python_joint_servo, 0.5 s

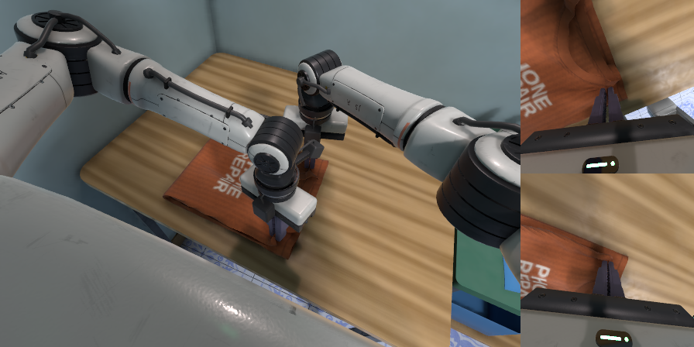R joints 80 -18 -98 33 -97 81 -138, 548 73 822, 7 -8 -99, 19 -98 9, 2. L joints 83 33 -104 119 78 -73 71, 337 79 821, -3 -8 -100, -29 -95 9, 6. Torso joints 363. Base. Head 24 54. Camera 136 29 1322, 53 24 -81, 41 -91 0
right.servo_j([1.395, -0.318, -1.704, 0.573, -1.701, 1.414, -2.417])
right.gripper.move(0.002)
left.servo_j([1.446, 0.569, -1.815, 2.078, 1.354, -1.269, 1.240])
left.gripper.move(0.006)
torso.move(0.363)
base.move(0.000, 0.000, 0.000)
head.move(0.421, 0.950)

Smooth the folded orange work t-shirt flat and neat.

right.servo_j([1.418, -0.308, -1.694, 0.597, -1.691, 1.434, -2.409])
right.gripper.move(0.000)
left.servo_j([1.466, 0.576, -1.795, 2.094, 1.382, -1.291, 1.242])
left.gripper.move(0.001)
